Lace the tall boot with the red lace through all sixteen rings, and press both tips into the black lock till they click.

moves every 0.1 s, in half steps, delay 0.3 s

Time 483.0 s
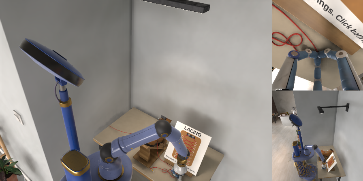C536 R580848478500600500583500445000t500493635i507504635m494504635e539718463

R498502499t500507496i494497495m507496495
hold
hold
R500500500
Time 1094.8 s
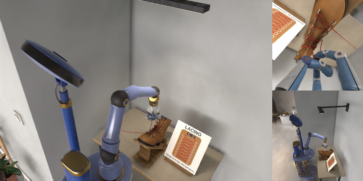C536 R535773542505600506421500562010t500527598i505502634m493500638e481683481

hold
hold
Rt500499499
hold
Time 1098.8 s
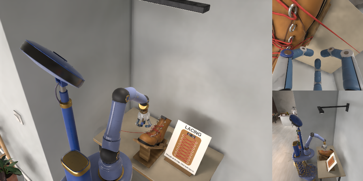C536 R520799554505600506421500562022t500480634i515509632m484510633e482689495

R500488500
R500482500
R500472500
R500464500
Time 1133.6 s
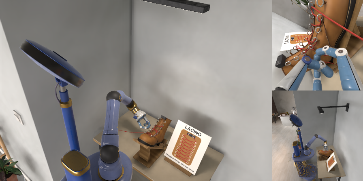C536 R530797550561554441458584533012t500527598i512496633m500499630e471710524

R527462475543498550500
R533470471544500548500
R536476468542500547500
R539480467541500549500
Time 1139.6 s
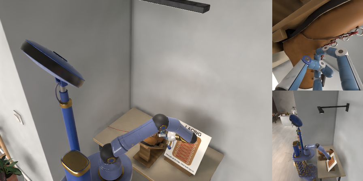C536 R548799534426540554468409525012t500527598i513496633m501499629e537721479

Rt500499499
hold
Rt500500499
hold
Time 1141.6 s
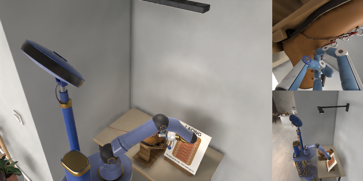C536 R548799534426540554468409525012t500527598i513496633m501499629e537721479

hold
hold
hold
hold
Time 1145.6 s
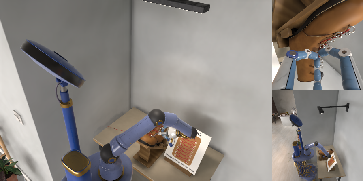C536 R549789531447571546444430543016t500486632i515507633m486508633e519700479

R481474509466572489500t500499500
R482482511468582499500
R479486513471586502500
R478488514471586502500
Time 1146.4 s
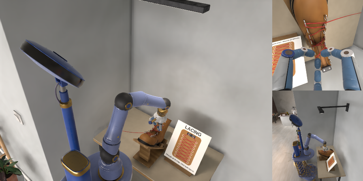C536 R541777534495598520501480598019t500482632i515509633m485509633e485683477

R476500520484588493500
R474504519496586479500
R471506520502584470500
R469510521503584469500
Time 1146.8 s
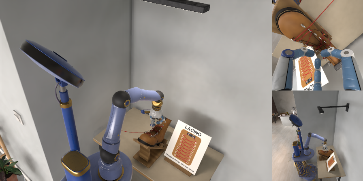C536 R537776537502600502560497580019t500482632i515509633m485509633e482684482

R470514524503584469500
R472514523504586467500
R474514523504586467500
R474516523504586467500
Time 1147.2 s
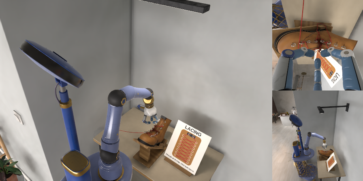C536 R531778541522597496594480529019t500482632i515509633m485509633e476683484

R477524522501580463500e465536578
R479532521497574459500
R483552523481554450500
R490580522459528440500
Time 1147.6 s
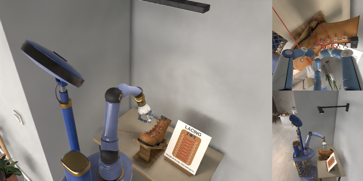C536 R526782546537591479586458470019t500482632i515509633m485509633e470688497

R495602520444514435500
R501608518442508434500
R503594512448506444500
R501570507462504459500
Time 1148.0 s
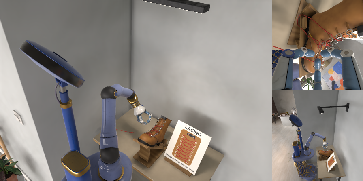C536 R524797550559558444544418463019t500482632i515509633m485509633e458713526

R501542503477502474500
R503518499
hold
hold
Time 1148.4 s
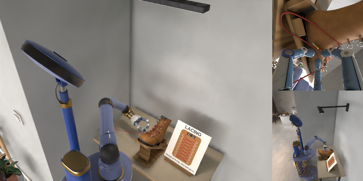C536 R524811552569520430516402488019t500482632i515509633m485509633e453747541

Rt500500501
Rt500504504
Rt500506502
Rt500510495
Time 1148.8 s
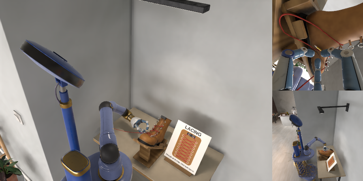C536 R525812552569517430513401489019t500482633i515509633m485509633e453748541

Rt500510495
Rt500510495
Rt500510494
Rt500509494
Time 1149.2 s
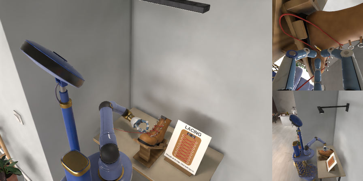C536 R525812552569517430513401489013t500492631i515509633m485509633e453748541

Rt500509494
Rt500509493
Rt500508493
Rt500508493
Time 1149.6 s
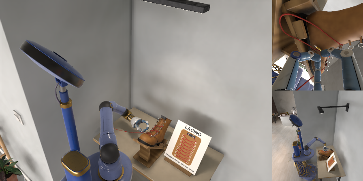C536 R525812552569517430514401489009t500503625i515509633m485509633e453748541

Rt500508492
R499496497t500507492
R500482491t500507492
R498466484t500507492
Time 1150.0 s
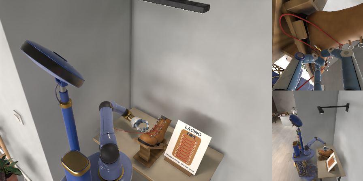C536 R525812552569517430514401489016t500513616i515509633m485509633e453748541

R500456476501500503500t500506492
R500450471504500506500t500506492
R506448468509500513500t500505493
R509452465516498518500t500504495
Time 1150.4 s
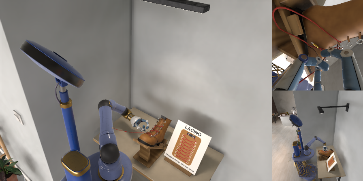C536 R525806549570518430514402489022t500522606i515509633m485509633e452741539

R509458469518498519500
R508468477512500517500t500501499
R506482487507500510500t500501501
hold
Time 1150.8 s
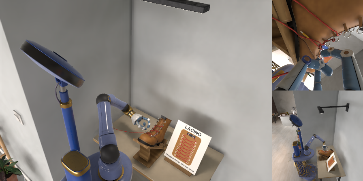C536 R526796542568532434525405480025t500527599i515509633m485509633e452722531

hold
Rt500499499
R499502502t500499499
R492516512495502498500
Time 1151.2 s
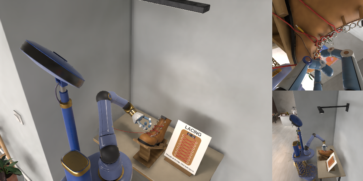C536 R527794540566537435529407477026t500528600i515509633m485509633e453718529

R487532525487502494500t500499498
R482548536481502494500t500500499
R478556538481504494500
R483564532483504494500
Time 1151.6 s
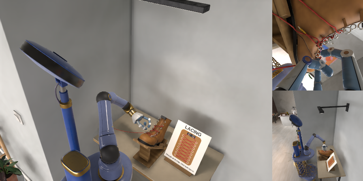C536 R525797543566533433527406481025t500527599i515509633m485509633e452724532

R494572524487502494500t500500501
R504574511493500497500t500501502
R513570501
R513558499t500500499
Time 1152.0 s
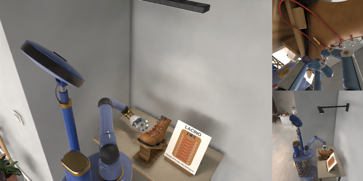C536 R522810550566521428523403492025t500527598i515509633m485509633e453744540

R512544499t500499499
R505524498
Rt500499499
Rt500500499
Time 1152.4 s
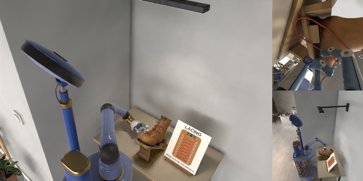C536 R524823550566520427522403494025t500527599i515509633m485509633e456755542

hold
R503500499t500500501
R510500493t500500502
R515502485t500501502
R516502483
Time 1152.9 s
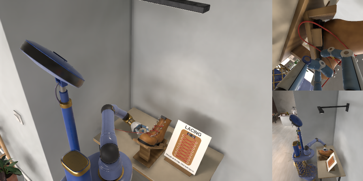C536 R524824550566520428523403493025t500527598i515509633m485509633e456756542

R513502486t500500498
R508502493t500499499
Rt500499499
Rt500499499
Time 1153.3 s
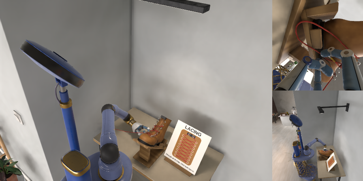C536 R527825547566520428523403493026t500528599i515509633m485509633e457755542

Rt500500499
Rt500501500
R501500498
Rt500501502
R503500497t500500502
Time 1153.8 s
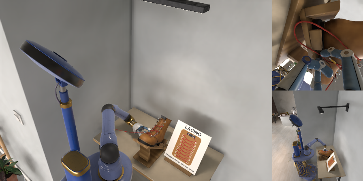C536 R528825547566520428523403493025t500527598i515509633m485509633e457755542

R503500497
R503500497t500499499
R502500496t500499499
R502500496t500499499
Rt500500499
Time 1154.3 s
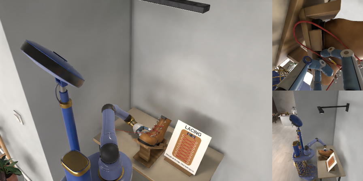C536 R528825546566520428523403493025t500527600i515509633m485509633e457755542

R503500499
R503500497
Rt500500501
R502500496
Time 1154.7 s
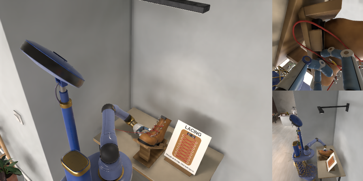C536 R529825546566520428523403493025t500527598i515509633m485509633e457755542

Rt500501502
hold
Rt500500498
Rt500499499
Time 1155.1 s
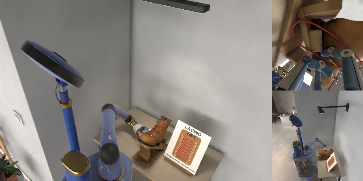C536 R529825545566520428523403493025t500527599i515509633m485509633e457754542

Rt500499499i497498501m503498501
Rt500499499
Rt500500499i496498501m503498501
Ri496498499m504497499
Rt500501501i495497499m505497499
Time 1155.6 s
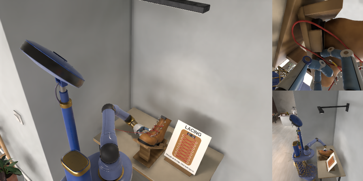C536 R529825545566520428523403493022t500527598i514508633m487508633e457754542

Rt500501502i495497498m505497498
Ri495497498m505497498
Ri495497498m505497498
Rt500499499i495497498m505498498
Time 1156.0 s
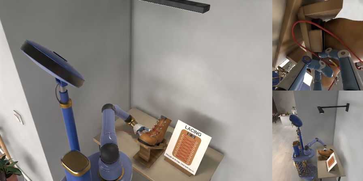C536 R529825545566520428523403493015t500528599i508505633m492504632e457754542

Rt500499499i495498497m506498497
Rt500499499i494498497m506498497
Rt500500499
Rm506498497
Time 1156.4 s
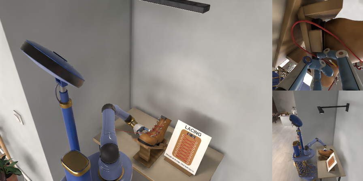C536 R529825545566520428523403493012t500527598i507502632m493502632e457754542

hold
Rt500500501i493499496
R500500500t500500502i492500495m507498496
R498500504
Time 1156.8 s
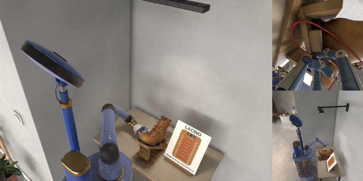C536 R529825545566520428523403493011t500527597i507502632m493501632e457754542

R495498506
R492498507t500500498
R492498507
hold
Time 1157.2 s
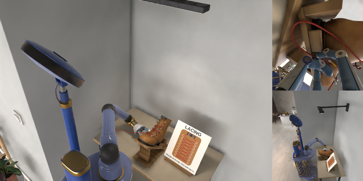C536 R529825546566520428523403493011t500527599i506502632m493501632e457755542

hold
hold
Rt500500501i495501500m505500500
Ri497501501m502501502
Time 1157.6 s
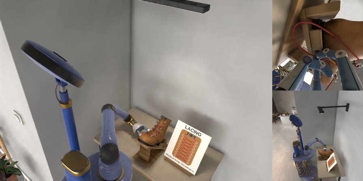C536 R528825547566520428523403493011t500527597i506502632m493501632e457755542

Rt500500502i498501502
Ri498501502m501501502
Ri499501502m501501502
Rt500500498i499501502m500501502
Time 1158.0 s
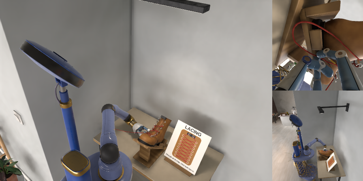C536 R528825547566520428523403493012t500527599i508503635m493502635e457755542

Ri500501502m500502502
Ri500501502m500502502
Ri501501502m500501502
Ri501501502m499501502
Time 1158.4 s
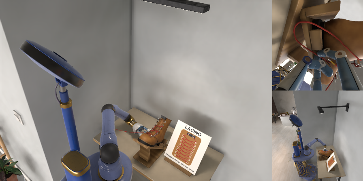C536 R528825547566520428523403493014t500527598i508504638m492504638e457755542

Rt500500501i501501502m499501502
Ri501501502m498501502
Rt500500502i501501502m498501502
Rt500500502i502501502m498501502
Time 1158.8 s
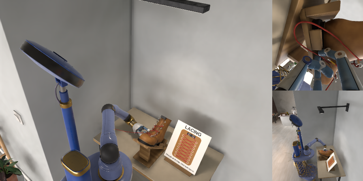C536 R528825547566520428523403493017t500527598i510506641m490505641e457755542

Ri502501502m498501502
Rt500500498i502501502m498501502
Rt500499498i502501502m498501502
Ri502501502m498501502
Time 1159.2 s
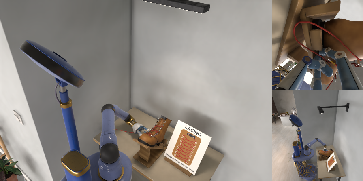C536 R528825547566520428523403493020t500527600i512507644m488507643e457755542

Ri502501502m498501502
Ri502501502
Rt500501500i503501502m499501501
Rt500501501i504502503
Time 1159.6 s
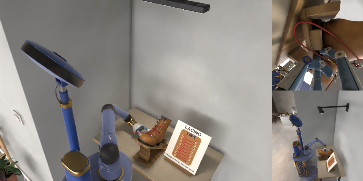C536 R528825547566520428523403493022t500526598i513508645m486508646e457755542

Ri505503502
Rt500501502i506503503
Rt500501502i508504502
Rt500501503i508504503
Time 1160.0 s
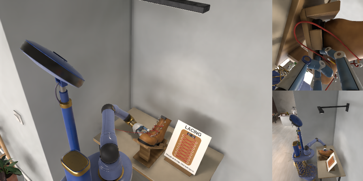C536 R527825547566520428523403493024t500527598i513508646m485509646e457755542

hold
Rt500500502
hold
hold
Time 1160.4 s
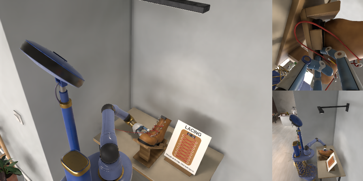C536 R527825547566520428523403493026t500528602i515508646m485509646e457755542

Ri505503500m496503500
Rt500500499i504502499
Rt500501500m496502500
Rt500501500i504503500
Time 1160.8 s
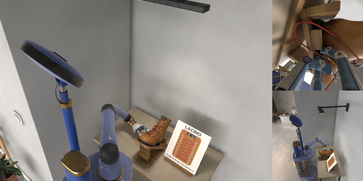C536 R527825547566520428523403493026t500528603i515509646m485509646e457755542

Rt500500501i506504501
Ri508505503
Rt500499500
Ri506504502
Rt500500499i505504502
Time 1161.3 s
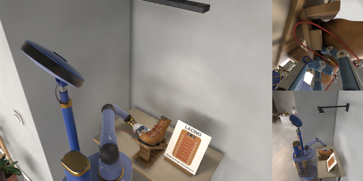C536 R528825547566520428523403493031t500529603i518510644m481511646e457755542

Ri504504502
Ri502503502
Ri501502502
Ri500502501
Ri500502501
R504500495i501502502e511494500
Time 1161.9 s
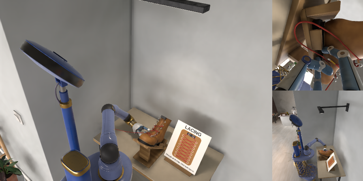C536 R528825547566520428523403493032t500528602i519510645m481511647e457755542

Re513494501
R500500500e500502500
Ri504504502e496506500
R501498498i506505502
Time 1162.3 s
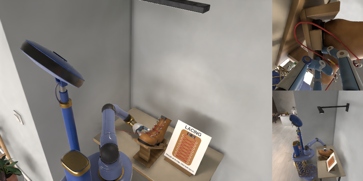C536 R528825547566520428523403493031t500528602i517510645m481511647e458754543

Ri508505502
hold
hold
R503500499500502500500
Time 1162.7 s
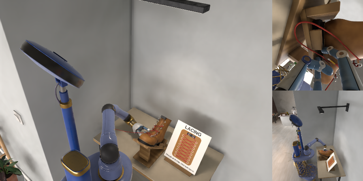C536 R527825547566520428523403493032t500528602i519510646m481511647e457755542

R502498501
hold
Ri505504502
Ri503504502
Ri502504502
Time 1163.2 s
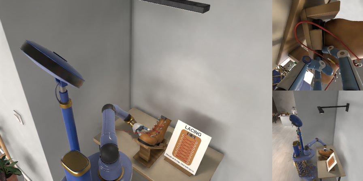C536 R527825547566520427523403493033t500528602i520511646m481511647e458755542

Ri501503502m504498501
Ri500501501m508496497
Ri496498501
R502500496i493496497m508495496
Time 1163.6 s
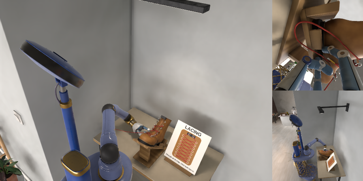C536 R527825547566520427523403493033t500528602i520511646m481511647e458755542

Ri492496497m508495496
Rm507495496
Ri497499498m507496495
Rm507496495
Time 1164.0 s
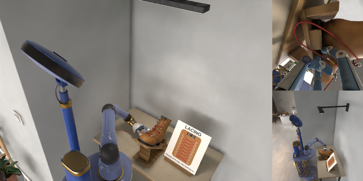C536 R527825547566520427523403493023t500528602i515508645m489506644e458755542

Rm507496495
Rt500500499m507496495
Rt500499499m507496495
Rm507497495
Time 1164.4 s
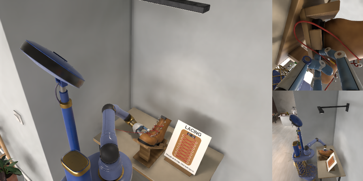C536 R527825547565520427523403493014t500528602i512506643m496502639e458755542

Rm507497494
Rt500499499m507497494
Rt500500498m506497494
Rm506497494
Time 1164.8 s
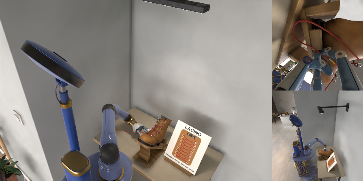C536 R527825547566520427523403493014t500527601i512507643m504498634e458755542

Rm504497494
Rm503498495
Rt500500501m502498496
Rm502499496
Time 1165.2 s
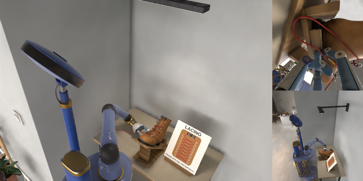C536 R527825547566520427523403493019t500527599i511507643m511494626e458755542

Rt500499499
Rm502499496
Rt500499499m502499496
Rm502499496
